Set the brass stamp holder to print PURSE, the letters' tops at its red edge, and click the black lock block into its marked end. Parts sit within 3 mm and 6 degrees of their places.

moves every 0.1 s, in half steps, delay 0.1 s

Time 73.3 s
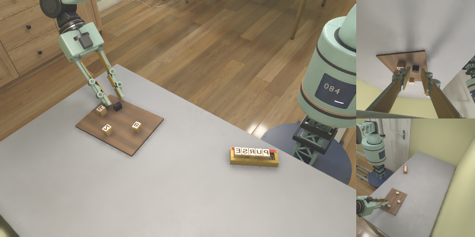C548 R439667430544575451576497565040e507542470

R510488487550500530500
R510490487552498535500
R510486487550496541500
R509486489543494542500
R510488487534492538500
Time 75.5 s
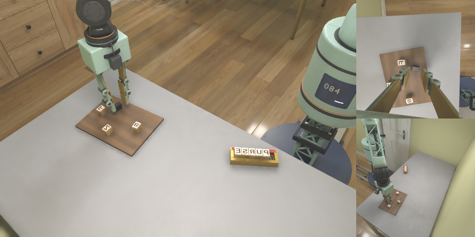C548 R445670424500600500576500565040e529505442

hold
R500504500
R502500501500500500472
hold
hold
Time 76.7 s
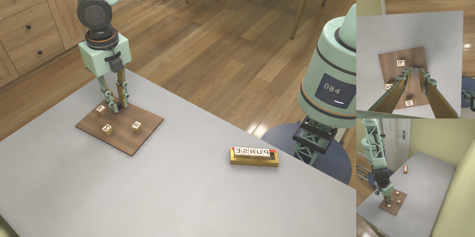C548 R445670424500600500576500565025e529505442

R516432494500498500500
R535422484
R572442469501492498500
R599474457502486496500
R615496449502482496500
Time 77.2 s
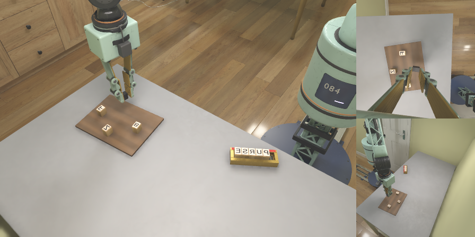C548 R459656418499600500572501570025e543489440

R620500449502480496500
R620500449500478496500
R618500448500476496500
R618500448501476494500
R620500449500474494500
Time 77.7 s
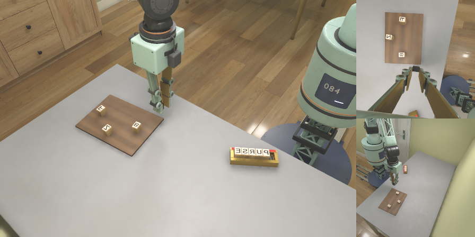C548 R490655404498600501556501583025e559477430

R618502448500474496500
R620502449498474495500
R620500449498474495500
R620500449499474493500
R618500448500474496500
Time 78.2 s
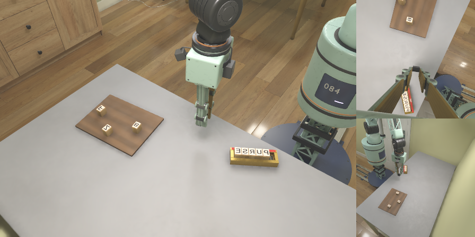C548 R522655391498600500535500594025e575469421

R617502450500476496500
R620502449498478495500
R618502448498478495500
R612502450499480493500
R604502455499484493500
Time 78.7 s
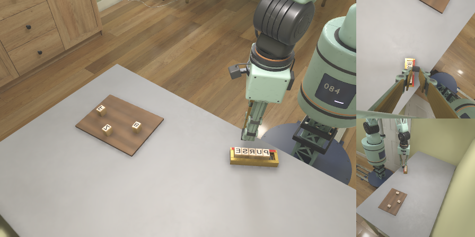C548 R552655377498600501515500599025e591464410

R585514464498490495500
R564526473498494495500
R535530484498496495500
R513526495
R502516501499500497500
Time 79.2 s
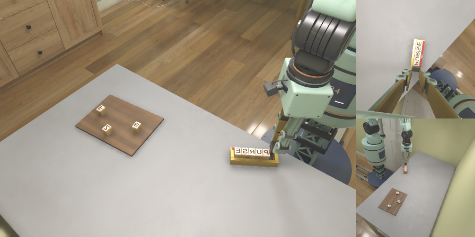C548 R567661371499600500508500600025e596466402

R500508500
hold
hold
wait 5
R500502500
R502506501
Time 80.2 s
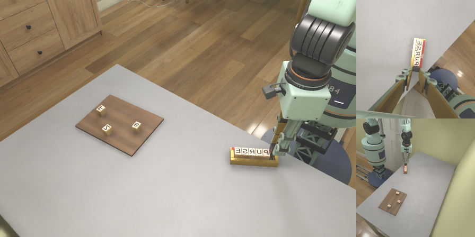C548 R567662371500600500509500600025e595466401

R502510501
R502512501
R500510500
R500510500
R500510500
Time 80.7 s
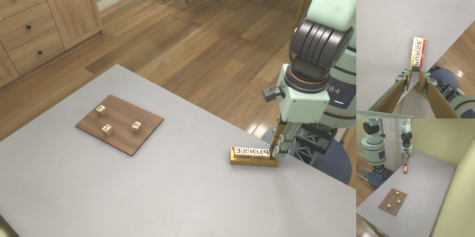C548 R567664371500600500509500600025e593468399

R500512500
R500510500
R500510500
R500510500
R500512500
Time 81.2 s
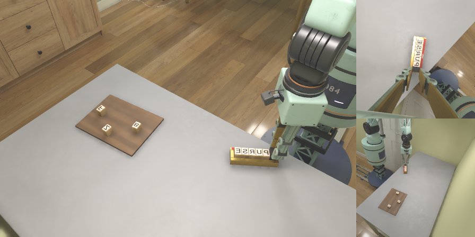C548 R567667371500600500509500600025e591470397

R500512500
R500510500
R500510500
R500510500
R500510500
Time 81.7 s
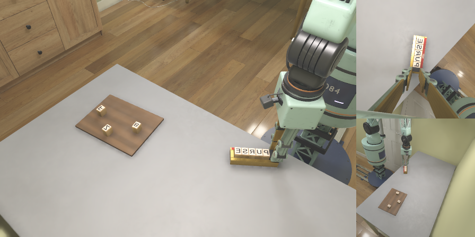C548 R567670371500600500509500600025e590472396

R500514500
R500516500
hold
R500514500
R500510500
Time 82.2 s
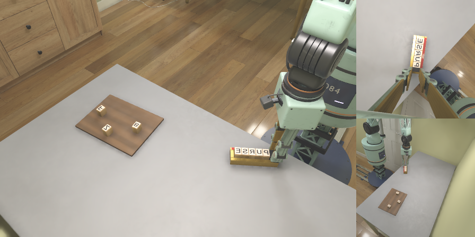C548 R567670371500600500509500600025e590472395

R500504500
R500500500
R500498500
R500496500
hold
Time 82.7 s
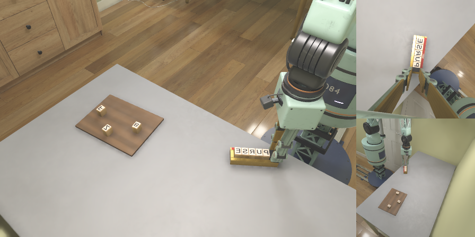C548 R567670371500600500509500600025e590472396

hold
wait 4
R500498500
R500496500
R500494500
R500492500
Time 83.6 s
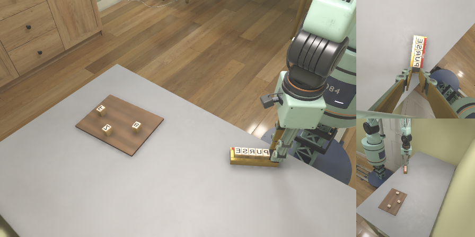C548 R567669371500600500509500600025e590471396

R498490499
R498490499
R500492500
R502494501
R502492501
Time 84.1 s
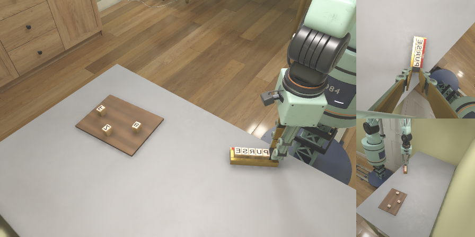C548 R567667371500600500509500600025e592469398

R500492500
R500494500
hold
hold
R500482500
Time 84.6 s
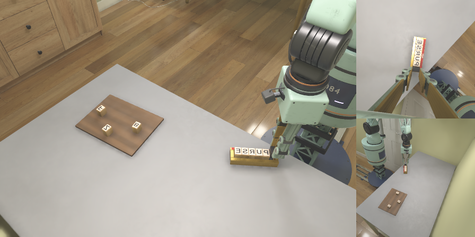C548 R567665371500600500509500600025e593469399

R495466502
R474458520
R447468538
R422484556
R407498565
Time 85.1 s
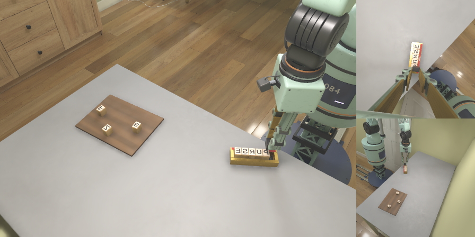C548 R560657377500600499508501600025e591464410

R401508571
R402510573503500503500
R407518567
R419530559
R447546538
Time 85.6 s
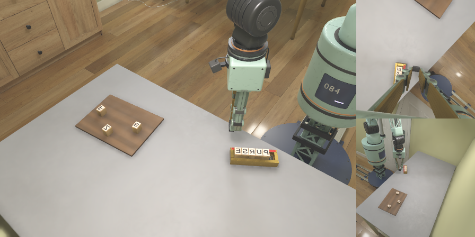C548 R534660394502600498508501600025e573469422

R477556518
R494552504
R500536500
R501522498
R500514500499500502515
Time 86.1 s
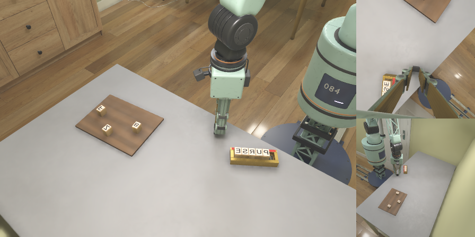C548 R529672398500600500508500600025e565477418

R500508500
R502502501500500500500
hold
R500500500
hold
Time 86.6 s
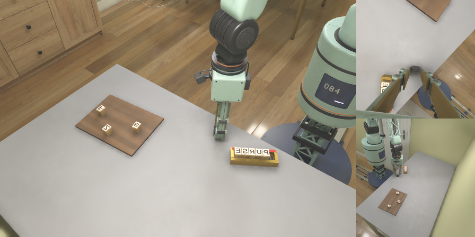C548 R529673398500600500508500600040e564477418

hold
R500482500
R498460499
R493442501501510498500
R487442501502522496500
R487460501504542491500
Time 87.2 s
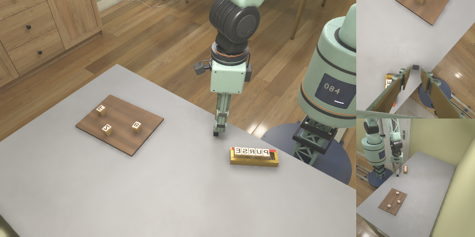C548 R528663398500600500516500599040e571471422

R491480501505562487500
R489496500508572486500
R493498501511572485500
R493498501513572486500
R493498501513572486500
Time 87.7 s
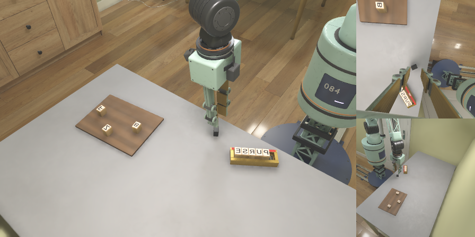C548 R526660399514599504570488570040e567474423

R494498500514570487500
R493500501514570487500
R494502500517570485500
R493500501518568484500
R492500499520568484500
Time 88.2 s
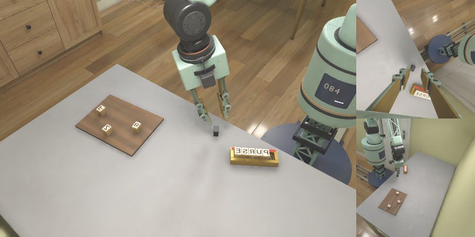C548 R524659399529596504595471510040e559480423

R493500501522568483500
R493500501524566484500
R493502501525566482500
R493502501527566481500
R493504501529564482500
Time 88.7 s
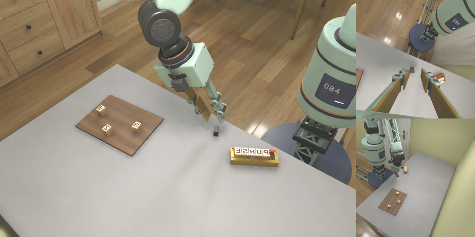C548 R522659399545589502576463446040e549488424

R494504500530564480500
R496502500531562478500
R493504501534560477500
R494504500535560478500
R493506501538558477500
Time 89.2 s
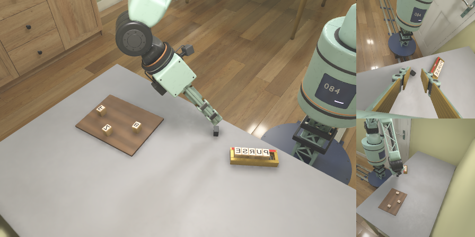C548 R520659399561579498525478406040e538500426

R493508501536554476500
R488518502528540479500
R487526501519526486500
R491532501509512493500
R497528501
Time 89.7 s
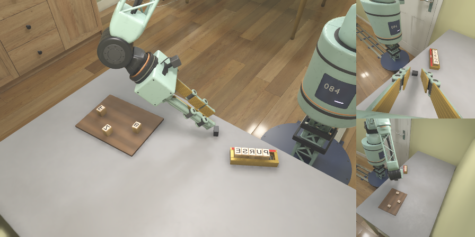C548 R517664399571571495492501400040e528513427

R500516500
R500506500
hold
hold
hold
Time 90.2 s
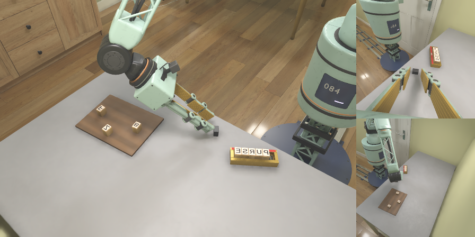C548 R517666399571571495492500400040e527514427

hold
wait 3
R504512500500502500500
R509522499
R512530498500502500500
R512530498
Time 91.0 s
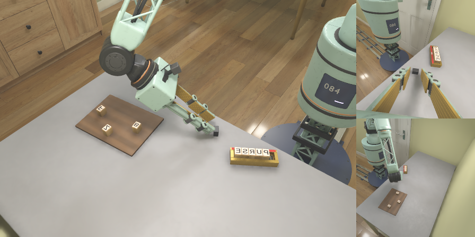C548 R518670399571570494491500400040e526516426

R511526500499502502500
R508520501
R504510500
hold
R500500500
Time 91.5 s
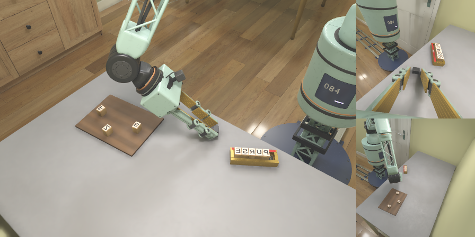C548 R521675399570571493490500400040e525518426

R500500500500500500472
R500500500
hold
hold
hold
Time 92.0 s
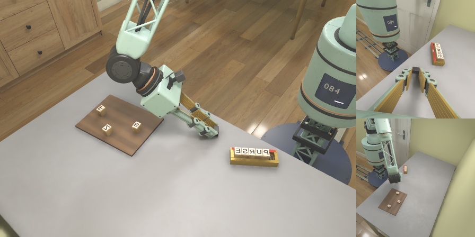C548 R521675399570571493490500400025e525518426

hold
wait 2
R500484500
R500468500500502500500
R503464499497510503500
R507472499494520504500
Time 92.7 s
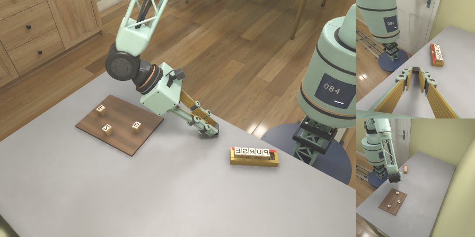C548 R521671399570571492489500401025e528513428

R508484497488534508500
R507492494485548515500
R506496496490556524500
R508496497498556530500
R508498497509552536500
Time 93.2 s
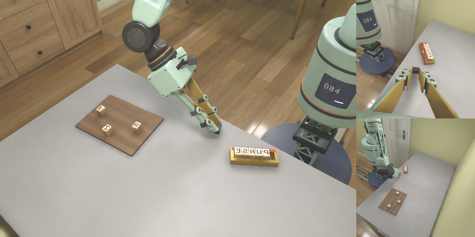C548 R523668397552577463454488412025e536496443

R507500499518546540500
R509498499527536544500
R511498500535524545500
R512498498540508545500
R510500498540494543500
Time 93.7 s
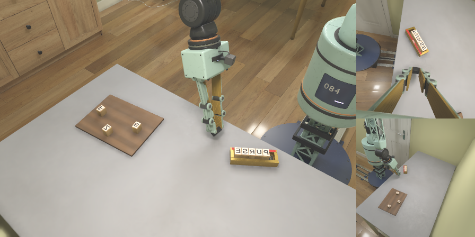C548 R525668397506595468433480428025e559475435

R506500496530490532500
R503500497518494519500
R504502500509496508500
R503502499507496505500
R501502498504496506500
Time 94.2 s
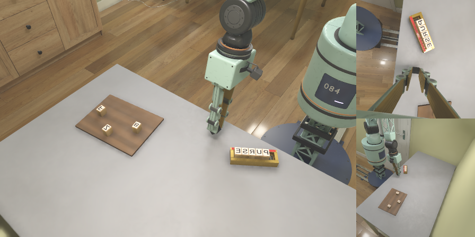C548 R526668397487598486441482421025e569472424

R503502499505498504500
R501500498506498507500
R506502502508496506500
R507504505507496505500
R494494498506498507500
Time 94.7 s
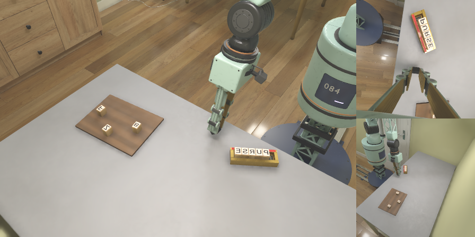C548 R526668397483598491445483418025e572471421

R513512505507498505500
R496494494505496509500
R463476475502496516500
R559546536509498493500
R494504498501500498500 B500500500
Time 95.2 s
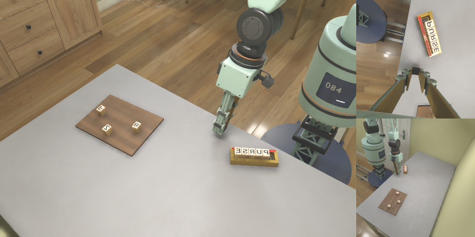C548 R521665394475596494448481417025e570473417

R534550532 B497500500
B500500500
R490506498502500501500 B499500500
B498500500
R545544528505502487500
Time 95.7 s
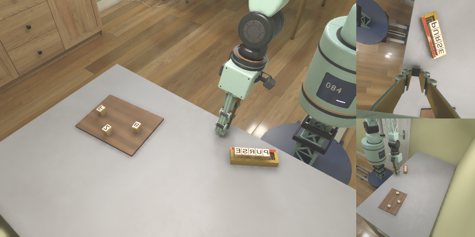C548 R521663394475596493449480417025e568475416

R418418457494498526500
R586592554510504476500
hold
R519542521508502492500
R588586555509502473500
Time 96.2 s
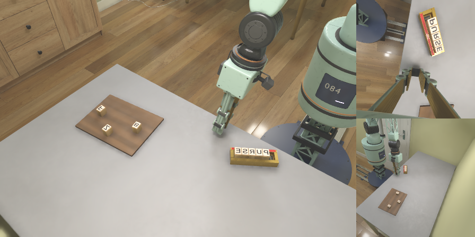C548 R525665395478597493448482417025e569474417

R491508496501500498500
R484474491499502508500
hold
hold
R506520507501502498500
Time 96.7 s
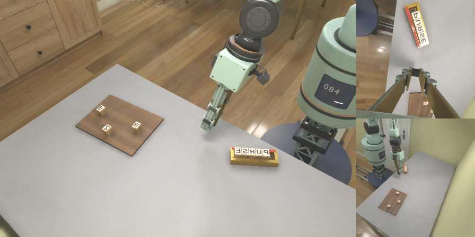C548 R524661395474596493448480417025e578467421

R489494517504498506500
R422454534511506531500
R423466578522512531500
R399442574525510539500
R415448568523512538500
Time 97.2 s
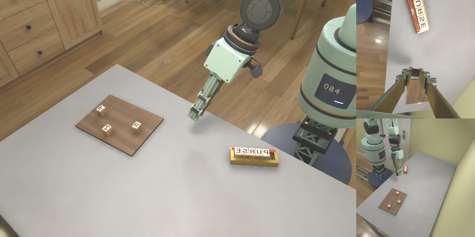C548 R506651402455590500450475417025e580464424

R435454555521512533500
R455466540517508527500
R471480527514506519500
R483492519511504511500
R493498512506504507500
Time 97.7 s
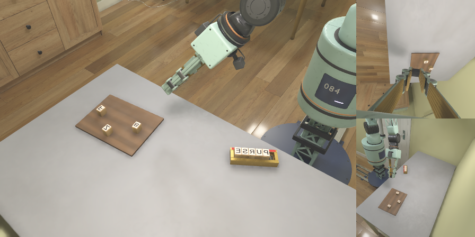C548 R492640413437577513451474417025e580465423

hold
hold
hold
hold
hold
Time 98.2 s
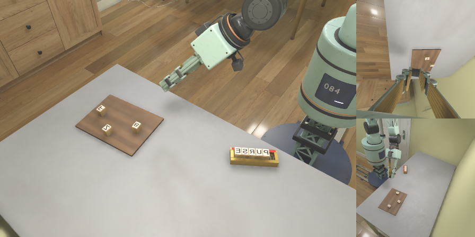C548 R491640414436575516450475417025e580465422

hold
hold
R502502496506488496500
R501504492513476495500
R499504487518466493500
R498504484524460490500
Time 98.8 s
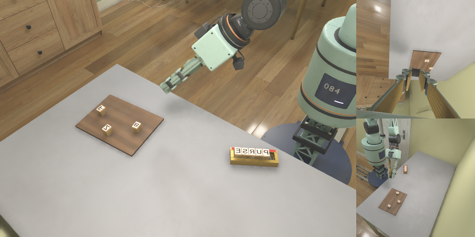C548 R491641412436576513463484409025e579465422

R501504483524456489500
R501506481524454490500
R500506480522452490500
R499506478520452489500
R500506474516452487500
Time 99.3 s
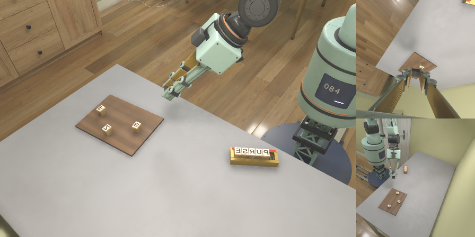C548 R491642407440580504504508400025e579465425

R501510466513454484500
R502514453499462476500
R500518439484474467500
R500518433474482459500
R501514431471486455500
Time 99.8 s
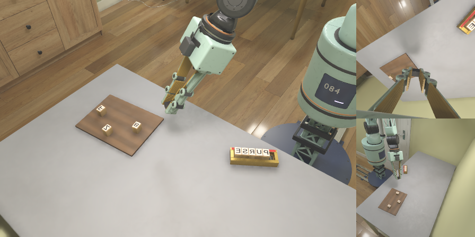C548 R492648394460591486535501406025e574466429

R498504434474478459500
R494498437481466468500
R495506455488456482500
R499506467492450492500
R499504476496448500500
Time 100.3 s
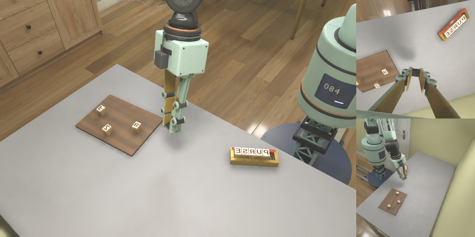C548 R492650381491595470561481423025e563473432

R500506480498448504500
R501506483500448506500
R500504485501448507500
R500506485501448507500
R499506482501448507500
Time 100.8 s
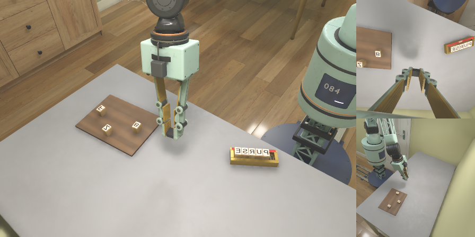C548 R492651376501595469591486461025e558477430

R500506485501448507500
R500506485501448507500
R502508486501448509500
R501506487501448509500
R501506487501448509500
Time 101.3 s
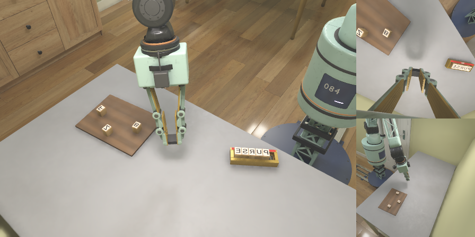C548 R492653373509596472599493509025e555482426

R498508488501448507500
R500510489501448507500
R500510489501450507500
R501516487501458507500
R500528485502466505500
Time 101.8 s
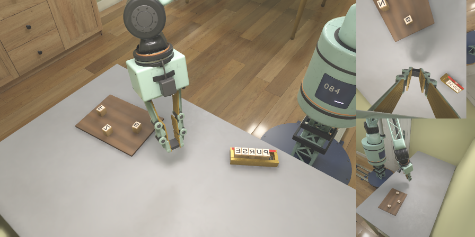C548 R492655369514597479585499553025e553486421

R501546487500480504500
R499560491
R500564496
R499560497
R500542500
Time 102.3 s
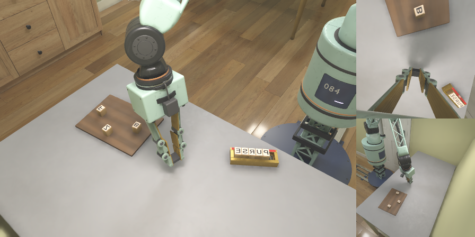C548 R492670367515597481580500560025e546496416

R500528500
R502514501
R500510500
R500506500
R500506500501500498515
